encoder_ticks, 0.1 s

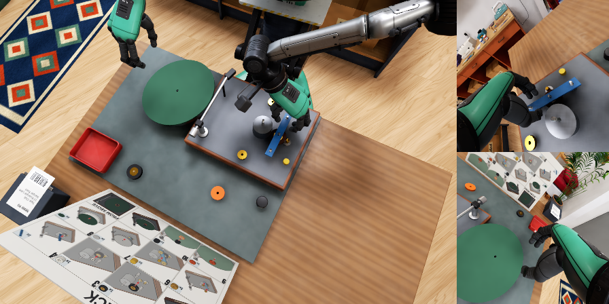R joints 103 75 -76 133 -109 86 -118, 442 -230 1050, 0 0 -100, 100 -8 0, 50, tips 15 14 124, 24 79 125, 6 79 125, -10 40 66, -22 39 60. L joints 127 27 -123 111 -85 99 -19, 439 152 938, 2 -1 -100, -8 -100 1, 29, tips 15 -25 124, 24 -69 125, 6 -69 125, -10 -40 66, -21 -39 60. Torso joints 231. Base. Camera 745 163 1588, -25 -18 -95, -40 92 -6
3220,2906,1187,3565,809,3023,701,50,15,14,124,24,79,125,6,79,125,-10,40,66,-22,39,60,3491,2353,653,3315,1085,3169,1828,29,15,-25,124,24,-69,125,6,-69,125,-10,-40,66,-21,-39,60,231,0,0,2048

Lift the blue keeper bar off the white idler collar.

3219,2905,1187,3565,808,3023,701,50,15,14,124,24,80,125,6,79,125,-10,40,66,-21,39,60,3481,2352,646,3315,1075,3160,1834,30,15,-24,124,24,-69,125,6,-70,125,-11,-40,66,-21,-39,60,231,0,0,2048
